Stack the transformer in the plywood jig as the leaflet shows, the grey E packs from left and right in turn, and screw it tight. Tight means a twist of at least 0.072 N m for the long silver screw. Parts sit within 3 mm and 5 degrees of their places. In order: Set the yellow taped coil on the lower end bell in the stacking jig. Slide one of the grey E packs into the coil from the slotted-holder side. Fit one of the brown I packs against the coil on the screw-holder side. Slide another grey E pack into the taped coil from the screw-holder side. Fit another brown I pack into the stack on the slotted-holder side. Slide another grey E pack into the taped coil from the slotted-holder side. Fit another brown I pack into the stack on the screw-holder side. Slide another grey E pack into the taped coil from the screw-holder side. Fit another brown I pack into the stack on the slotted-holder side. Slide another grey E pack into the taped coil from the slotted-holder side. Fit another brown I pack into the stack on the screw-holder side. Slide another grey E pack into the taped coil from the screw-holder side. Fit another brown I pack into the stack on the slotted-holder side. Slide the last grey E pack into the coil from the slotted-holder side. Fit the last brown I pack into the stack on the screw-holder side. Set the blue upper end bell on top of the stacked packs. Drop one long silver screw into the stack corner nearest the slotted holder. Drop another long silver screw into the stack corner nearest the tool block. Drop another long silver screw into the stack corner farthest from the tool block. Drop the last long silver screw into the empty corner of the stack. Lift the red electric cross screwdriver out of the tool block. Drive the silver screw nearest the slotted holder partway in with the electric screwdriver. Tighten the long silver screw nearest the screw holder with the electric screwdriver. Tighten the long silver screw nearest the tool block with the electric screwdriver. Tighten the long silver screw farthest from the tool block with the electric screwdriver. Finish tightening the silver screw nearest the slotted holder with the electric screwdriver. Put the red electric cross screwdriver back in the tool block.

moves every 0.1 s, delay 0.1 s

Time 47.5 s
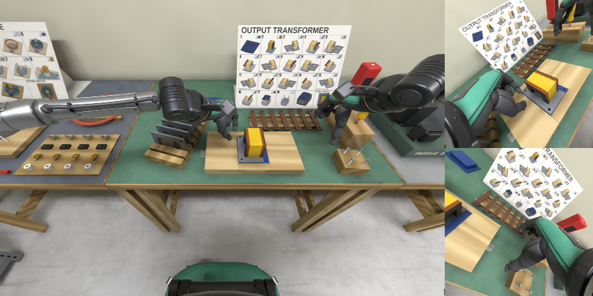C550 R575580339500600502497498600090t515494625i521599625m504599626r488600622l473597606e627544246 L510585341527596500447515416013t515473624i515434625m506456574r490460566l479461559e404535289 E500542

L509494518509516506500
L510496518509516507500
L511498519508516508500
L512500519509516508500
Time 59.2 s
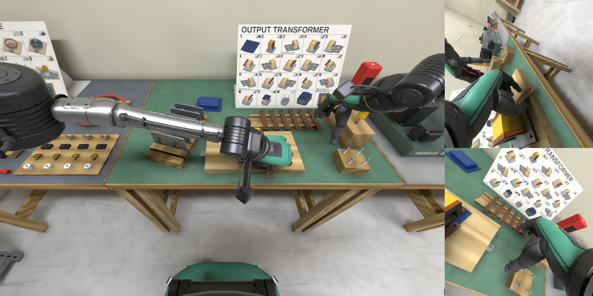C550 R575580338500600502497498600090t515494625i521599625m504599626r488600622l473597606e627544246 L536598318505590543400503505015t515474624i515432626m506457574r490460566l478461559e427533299 E500542

L497497477500496501500
L495499477500493501500
L493502481500488501500
L492504486500486501500
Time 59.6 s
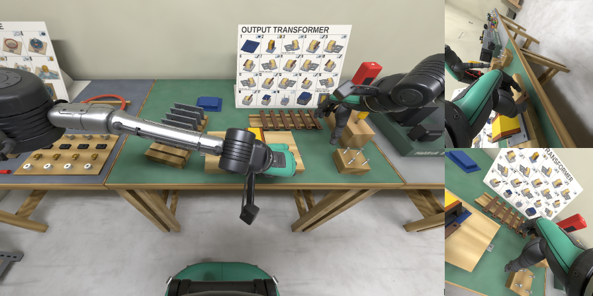C550 R575580338500600502497498600090t515494625i521599625m504599626r488600622l473597606e627544246 L534597309501590543400502497015t515474624i515432626m506456574r490460566l478461559e427537299 E500542

L494505491500488501500
L496506494500492501500e506503501
L498505497500496501500
L499503499500498501500
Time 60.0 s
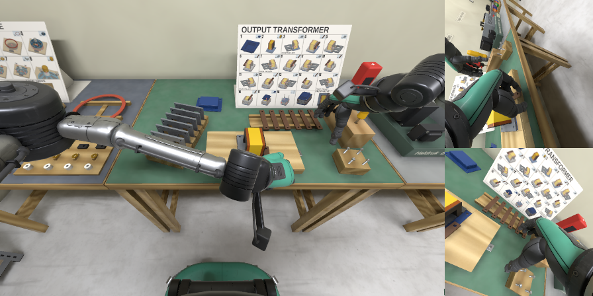C550 R575580338500600502497498600090t515494625i521599625m504599626r488600622l473597606e627544246 L532599305493590542402501481015t515474624i515432626m506456574r490460566l478461559e429539299 E500542

L499502500
hold
hold
hold
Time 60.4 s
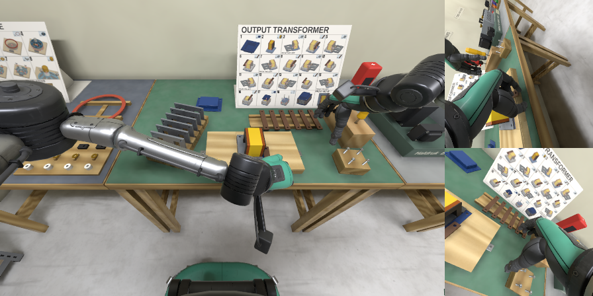C550 R575580338500600502497498600090t515494625i521599625m504599626r488600622l473597606e627544246 L531600305492590542402500480015t515474624i515432626m506456574r490460566l478461559e429539299 E500542

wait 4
L500499500
L501499501
L501499502500501500500
L501498503
L501498504
L501499505
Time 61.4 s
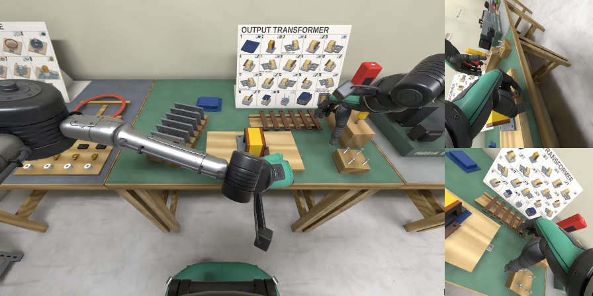C550 R575580338500600502497498600090t515494625i521599625m504599626r488600622l473597606e627544246 L532600306492590542402500481015t515474624i516432626m506456574r490460566l478461559e429539300 E500542

L501499506
L500499506
L500500506
L499500505i499500500
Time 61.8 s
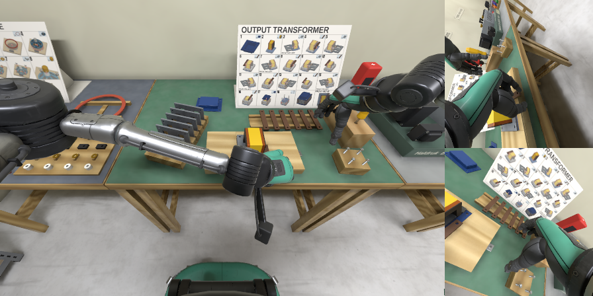C550 R575580338500600502497498600090t515494625i521599625m504599626r488600622l473597606e627544246 L532599309492590542402500481015t515474624i516432626m506456574r490460566l478461559e429539300 E500542

L499500505
L500499506
L500499506
L500500506
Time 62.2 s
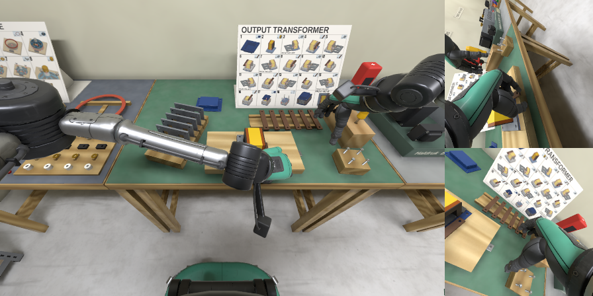C550 R575580338500600502497498600090t515494625i521599625m504599626r488600622l473597606e627544246 L532599311492590542402500481015t515474624i515432626m506456574r490460566l478461559e429538300 E500542

L500500506
L500500505
L500500506
L499500506
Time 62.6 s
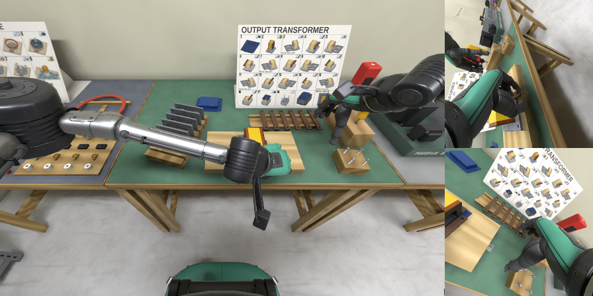C550 R575580338500600502497498600090t515494625i521599625m504599626r488600622l473597606e627544246 L532599314492590542402500481015t515474624i515432626m506456574r490460566l478461559e429538300 E500542

L499500506
L500500505
L500500505
L500500506
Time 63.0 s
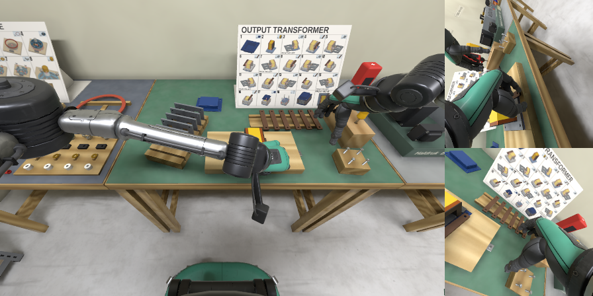C550 R575580338500600502497498600090t515494625i521599625m504599626r488600622l473597606e627544246 L532599316492590542402500481015t515474624i515432626m506456574r490460566l478461559e428538299 E500542

L500500506i501500499
L500500504
L500500502
hold
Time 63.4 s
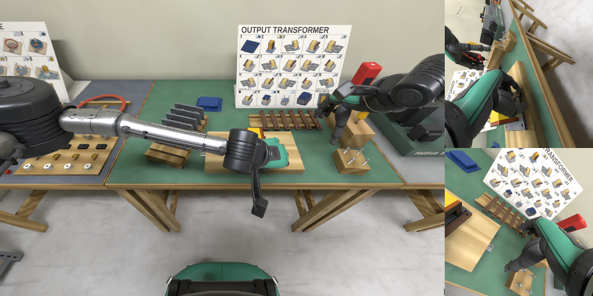C550 R575580338500600502497498600090t515494625i521599625m504599626r488600622l473597606e627544246 L532599318492590542402500481015t515474624i516433625m506456574r490460566l478461559e428538299 E500542

L500499501i499499501
hold
hold
hold
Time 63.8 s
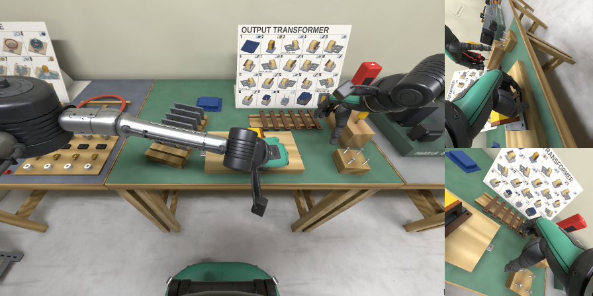C550 R575580338500600502497498600090t515494625i521599625m504599626r488600622l473597606e627544246 L532599318492590542402500481015t515474624i515432625m506456574r490460566l478461559e428538299 E500542

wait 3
L500500500
hold
L500500501i500501500
L500500502
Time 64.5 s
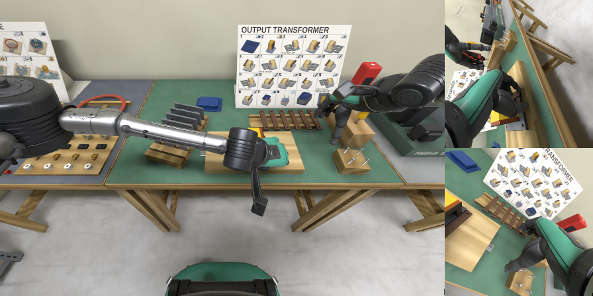C550 R575580338500600502497498600090t515494625i521599625m504599626r488600622l473597606e627544246 L532599319492590542402500481015t515474624i515432626m506456574r490460566l478461559e428538299 E500542

hold
hold
hold
hold
hold
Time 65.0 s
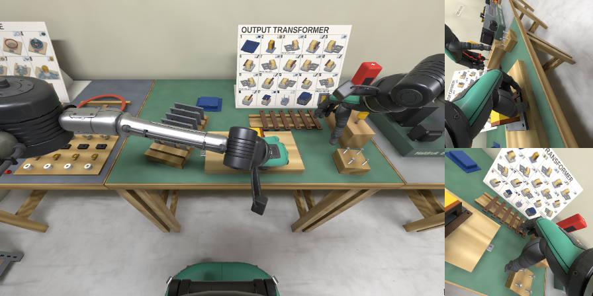C550 R575580338500600502497498600090t515494625i521599625m504599626r488600622l473597606e627544246 L532599319492590542402500481015t515474624i515432626m506456574r490460566l478461559e428538299 E500542

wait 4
Ri500501500m500499500
Rt499499500i498502500m500486498r500493500l500501500
Rt499497499i496504499m500458482r500468494l502482504
Rt500495499i495505499m501452464r501447472l505452494
Rt500495499m502464453r502452449l506443468
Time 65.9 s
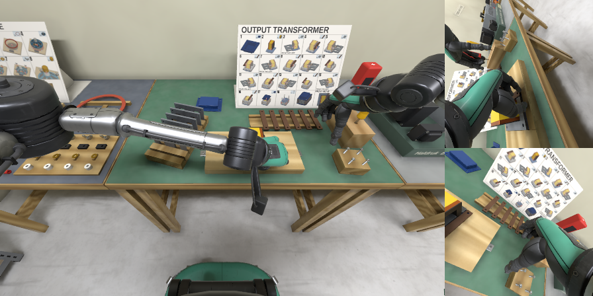C550 R575580338500600502497498600075t515491624i517603625m504558608r488565614l475575610e627544246 L532599319492590542402500481015t515474624i515432626m506456574r490460566l478461559e428538299 E500542

Rr502474456l504464452
Ri499501500m501496485r501494477l501491464
Rm500499496l500501484
Rr500500495l501500495
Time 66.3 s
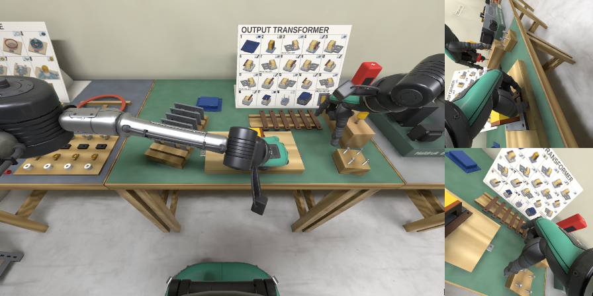C550 R575580338500600502497498600072t515488623i515605624m506544575r490540571l478539563e627544246 L532599319492590542402500481015t515474624i515432626m506456574r490460566l478461559e428538299 E500542

Rl500500497
Rr500500498l500500498 L500499499
Rr500500499 L500496496
L500491493
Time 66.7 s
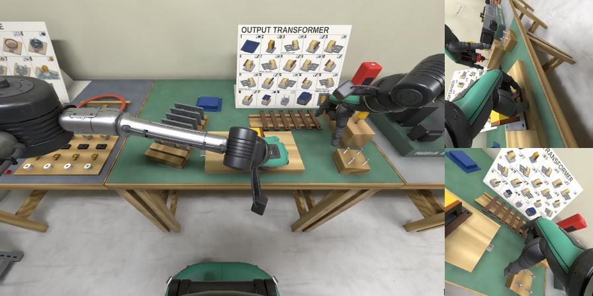C550 R575580338500600502497498600071t515488623i515604624m506543574r490540567l478539560e627544246 L532599318492590542402500481015t515474624i515432626m506456574r490460566l478461559e428538299 E500542

L500487492
L500484492e499488501
L500484493
L500487495
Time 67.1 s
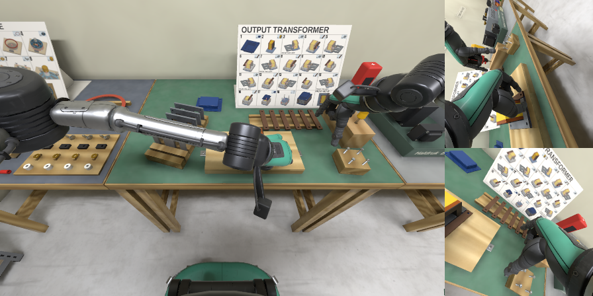C550 R575580338500600502497498600071t515488623i515604624m506543574r490540567l478539560e627544246 L532593315492590542402500481015t515474624i515432626m506456574r490460566l478461559e428534300 E500542

L500492498
hold
hold
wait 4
L501495500
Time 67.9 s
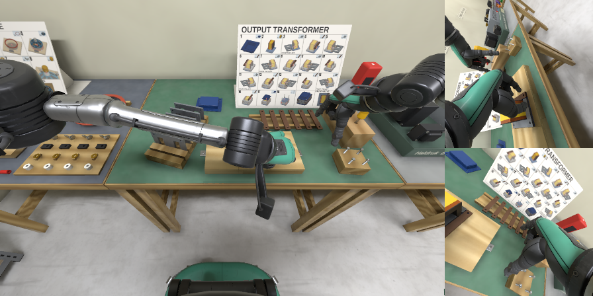C550 R575580338500600502497498600071t515488623i515604624m506543574r490540566l478539560e627544246 L532591315492590542402500481015t515474624i515432626m506456574r490460566l478461559e428533300 E500542

L503484500e500505500
L503471501e500511499
L501463502e500513499
L499463502e500512499
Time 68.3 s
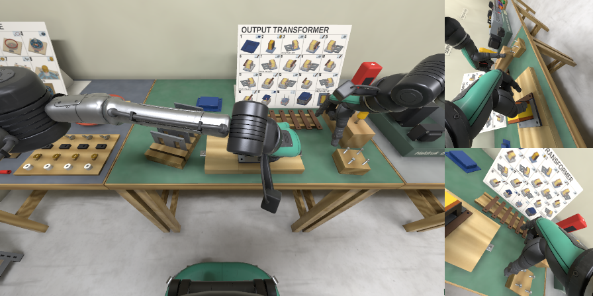C550 R575580339500600502497498600071t515488623i515604624m506543574r490540566l478539560e627544246 L533580315492590542402500481015t515474624i515432626m506456574r490460566l478461559e428536300 E500542

L497471501e501510499
L498483501e501505500
L499494500
hold
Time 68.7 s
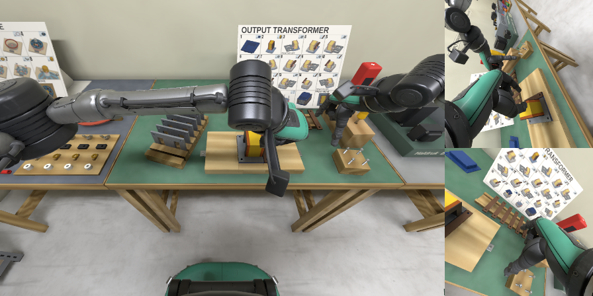C551 R575580338500600502497498600071t515488623i515604624m506543574r490540566l478539560e627544246 L532572315492591542402500481015t515474624i515432626m506456574r490460566l478461559e428538299 E500542

hold
hold
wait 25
Rt500505501i500499500 L500495500501500499500
Rt500511501i500493501 L499489500502501499500
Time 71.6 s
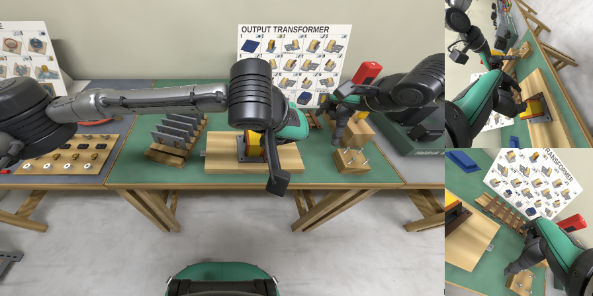C551 R575580338500600502497498600070t515489623i515603625m506543574r490540566l478539560e627544246 L532571316493590542402501481015t515474624i515432626m506456574r490460566l478461559e428538299 E500542

Rt500516501i500489501 L498479499503503498500
Rt500514501i500491500 L497470498503504496500
Rt500513500 L495461498501504495500
Rt500513500i500493499 L493454498498504494500
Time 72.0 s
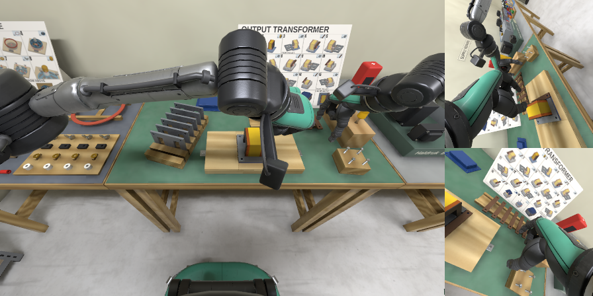C551 R575580338500600502497498600045t515506625i515590626m506543574r490540566l478539560e627544246 L531559315499589546401506486015t515474624i515432626m506456574r490460566l478461559e425534299 E500542

Rt500512500i500490500 L493451499496502495500
R499500500t500504500i500490500 L494451500494500497500
R496500499501499499500t500502500i500490500 L498451500495498501500e510472502
R491499499502498498500t500501500i500496500 L503452500498496504500e516464502
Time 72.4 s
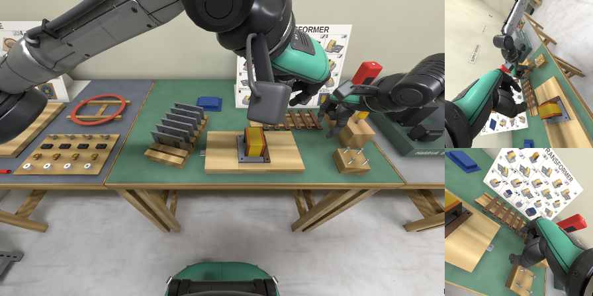C551 R574580338501600502497498600030t515516625i515579626m506543574r490540566l478539560e627544246 L529538315503592539401509487015t515474624i515432626m506456574r490460566l478461559e425526299 E500542

R479499497503495497500t500502500i500496500 L507458500501496506500e523466502
R468499495505492495500i500496500 L508466501502496506500e522470500
R457499494507489493500t501508499i501489498m500500498r500501498l501500498 L506477502502497505500e518478499
R449498494508488492500t500501500i499500500m500501500r500501500l501500500 L504485501502498504500
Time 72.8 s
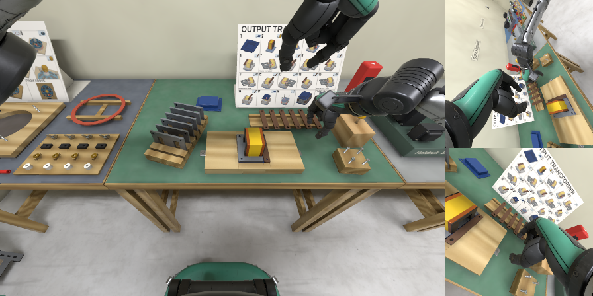C551 R561580337507599510485491599024t515519624i516572625m506543574r490540566l479539559e623550251 L532523315494591541402502481015t515474624i515432626m506456574r490460566l478461559e433513299 E500542

R445497492508487491500i499503500
R445495491509486491500m500500501r500500501l500500501 L500498500
R446494491508486491500
R446494491507486491500
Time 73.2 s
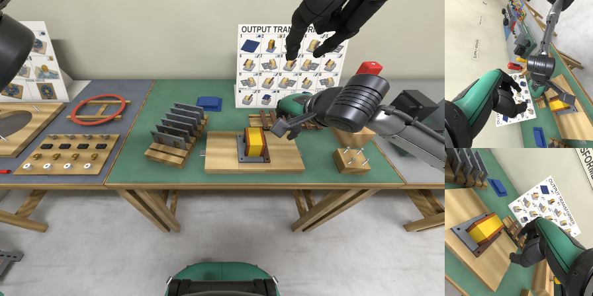C551 R538578334517596525464483592026t515518625i515575625m506544574r490540566l479539559e613561265 L532522315492590542402500481015t515474624i515432626m506456574r490460566l478461559e435511299 E500542

R446493491508486491500
R447492490508486490500
R447493490507486490500e462503532
R447494490507486490500
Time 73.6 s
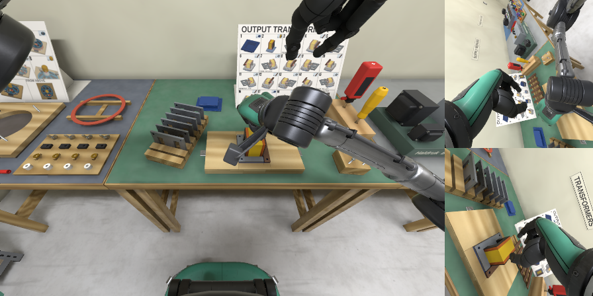C551 R516574330524589539444480580026t515518625i515575625m506544574r490540566l479539560e597565279 L532522315492590542402500481015t515474624i515432626m506456574r490460566l478461559e435511299 E500542

R448496491508486490500
R449498492508487491500 L500500500
R451500493508487490500
R452503494508487490500
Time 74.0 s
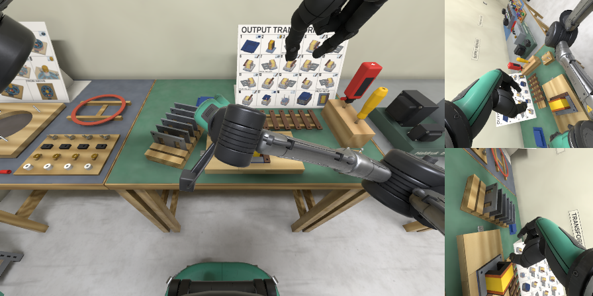C550 R494573328527579554426481565026t515518625i515575625m506544574r490540566l479539560e579565289 L532522315492590542402500481015t515474624i515432626m506456574r490460566l478461559e435511299 E500542

R455507495509487490500e467493514
R457511497509487490500e470493511
R459516500510488489500e471495507
R462520501510489489500e472497504
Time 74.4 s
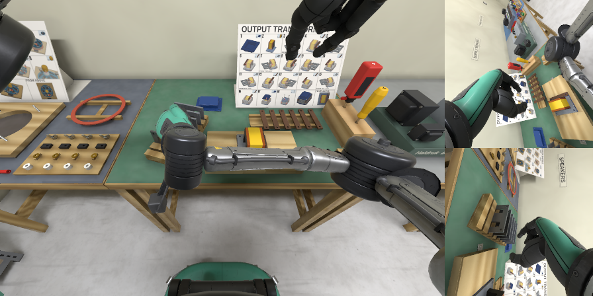C551 R475577327528566570413487548026t515518625i515575625m506544574r490540566l479539560e565562294 L532522315492590542402500481015t515474624i515432626m506456574r490460566l478461559e435511299 E500542

R465525503511490489500
R467529505511490489500
R472529506510492490500
R478527506508493491500
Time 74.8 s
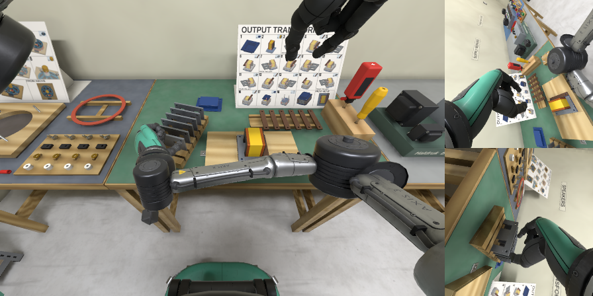C550 R460588329528549583406495534026t515518625i515575625m506544574r490540566l479539560e554563294 L532522315492590542402500481015t515474624i515432626m506456574r490460566l478461559e435511299 E500542

R485520505506495494500
R492512503504497497500
R497506501
hold
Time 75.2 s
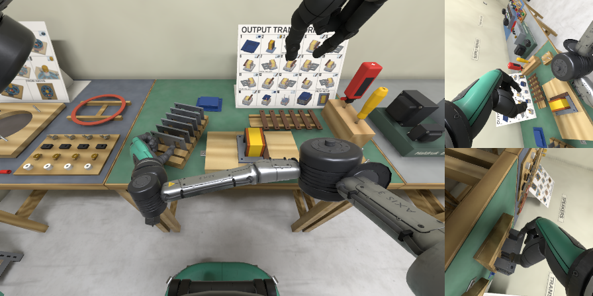C550 R456594331526541587404500529026t515518625i515575625m506544574r490540566l479539560e550564294 L532522315492590542402500481015t515474624i515432626m506456574r490460566l478461559e435511299 E500542

R500500500
hold
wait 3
R501501502
R501502504
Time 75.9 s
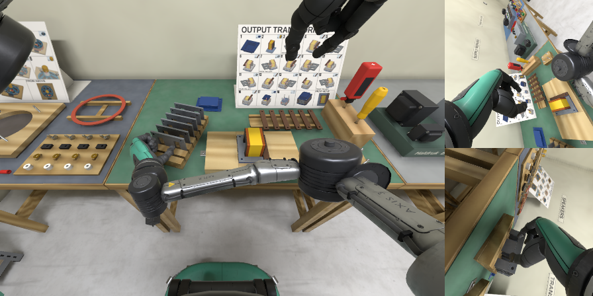C550 R456594331526542587404499529026t515518625i515575625m506544574r490540566l479539560e550564294 L532522315492590542402500481015t515474624i515432626m506456574r490460566l478461559e435511299 E500542

R502504506
R502506508499499500500
R503507510e504497502
R503506511
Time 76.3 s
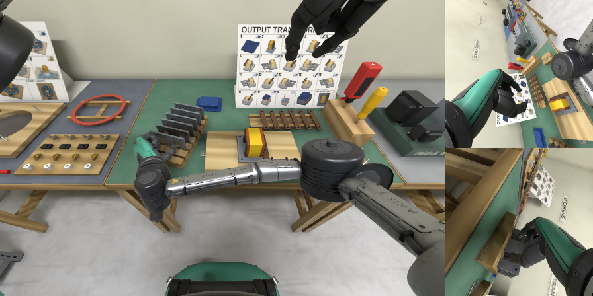C550 R457597334525543587404500528026t515518625i515575625m506544574r490540566l479539560e551563294 L532522315492590542402500481015t515474624i515432626m506456574r490460566l478461559e435511299 E500542

R502503509
R502501507
R501500504
R501500502
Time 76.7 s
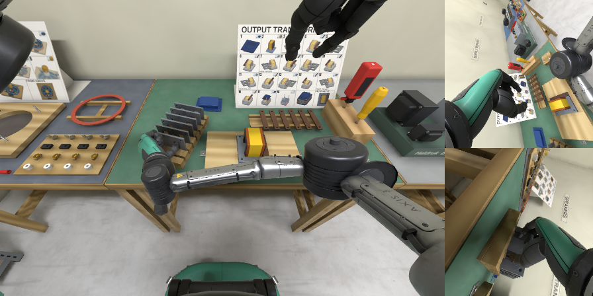C550 R458598337525543587404500528026t515518625i515575625m506544574r490540566l479539560e552563294 L532522315492590542402500481015t515474624i515432626m506456574r490460566l478461559e435511299 E500542

R500500501
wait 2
Rt500504500i500497500
Rt500506500i500495500
Rt500506500i500495500
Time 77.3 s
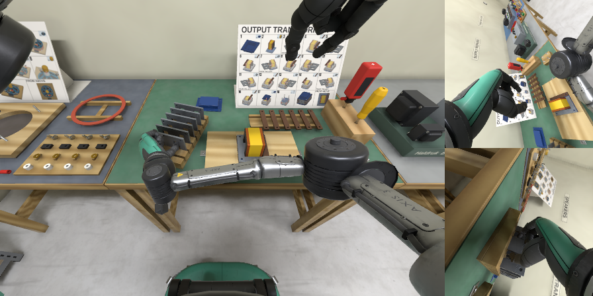C550 R458598338525543587404500528022t515521625i515573625m506543574r490540566l479539560e552563294 L532522315492590542402500481015t515474624i515432626m506456574r490460566l478461559e435511299 E500542

Rt500501500i500495500
Rt500505499i500495499r500500499
Rt501514497i502486497m500500498r500500497l500501498
Rt502523494i503479494m500500497l501500497
Rt502524493i503478493m500500497r500500497l501500497
Rt502524493i503477493m500500497r500500497l501500498
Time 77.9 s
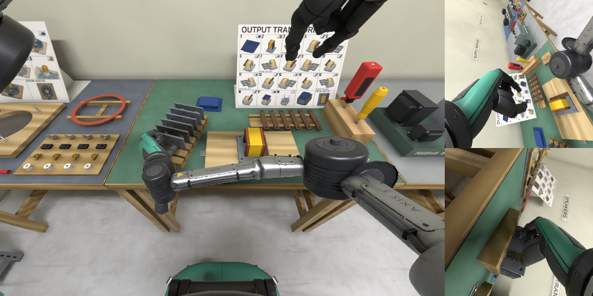C550 R458598338525543587404500528019t515523624i516570625m506543572r490540564l479539557e552563294 L532522315492590542402500481015t515474624i515432626m506456574r490460566l478461559e435511299 E500542

Rm500500497r500500497l501500498
Rm500500497r500500497l500500498
Rm500500497r500500497l500500498
hold
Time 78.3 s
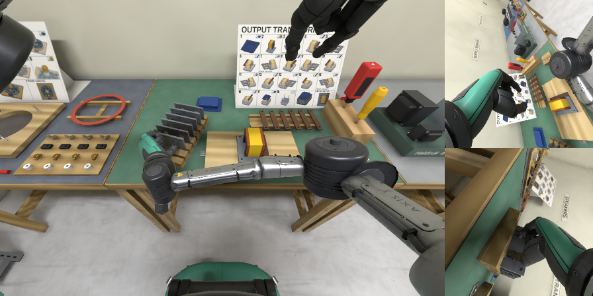C550 R458598338525543587404500528018t515523624i516570625m506543568r490540560l479539555e552563294 L532522315492590542402500481015t515474624i515432626m506456574r490460566l478461559e435511299 E500542

R500499500i502478493m500500497r500501497l500501498
R500497500t502522494i502479494m500500497
R500495500t501521494l500501498
R500489500i503480495m500501498r500501499l500501499
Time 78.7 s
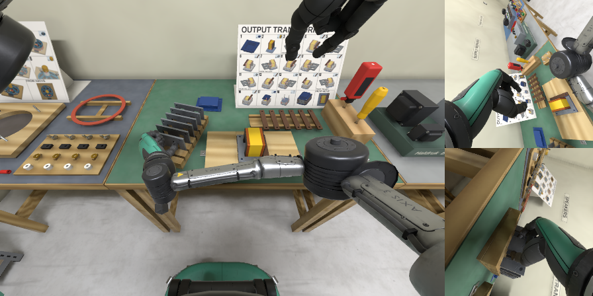C551 R458597338525543587404500528019t516523624i515570625m506544564r490541557l479540552e552563294 L532522315492590542402500481015t515474624i515432626m506456574r490460566l478461559e435511299 E500542

R501484499t501520495i503481495l500501499
R502480499500500501500t500519495m500501499r499501499l500501499
R506478498499501502500t500518495i501482495r499501499
R514480494498503505500i501482495
